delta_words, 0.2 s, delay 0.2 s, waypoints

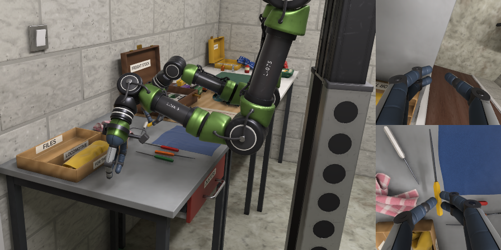R -112 495 1472, -6 100 2, 92 7 -40, 5, tips 0 -11 146, 12 11 147, -12 11 147. L -188 495 1009, -15 99 -2, -14 -4 -99, 24, tips 0 21 145, 12 -20 147, -12 -20 147. Base. Camera 1381, 2 33 94, 100 -5 0

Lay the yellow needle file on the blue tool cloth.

R right 63 down 19 near 3 tipleft 1 close 5t500506498i500495498m500495498 L left 14 down 8 away 3 tipaway 2 ccw 7 tipleft 2 close 1t500499499i500500500m500501499 B500501500
